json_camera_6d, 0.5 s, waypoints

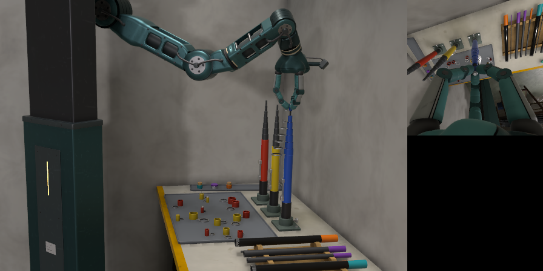R 257 -92 1533, -1 99 17, -58 13 -80, 5, tips 0 -11 151, 10 6 152, -9 5 152. Base. Camera 548, 1 -99 -17
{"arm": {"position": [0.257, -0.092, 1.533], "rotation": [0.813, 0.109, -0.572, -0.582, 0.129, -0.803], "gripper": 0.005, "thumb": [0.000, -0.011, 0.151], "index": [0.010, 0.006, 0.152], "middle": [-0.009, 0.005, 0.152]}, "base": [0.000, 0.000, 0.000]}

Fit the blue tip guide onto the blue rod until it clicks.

{"arm": {"position": [0.258, -0.088, 1.533], "rotation": [0.813, 0.108, -0.572, -0.582, 0.130, -0.802], "gripper": 0.000, "thumb": [0.000, -0.007, 0.149], "index": [0.005, 0.001, 0.148], "middle": [-0.003, 0.001, 0.148]}, "base": [0.000, 0.000, 0.000]}
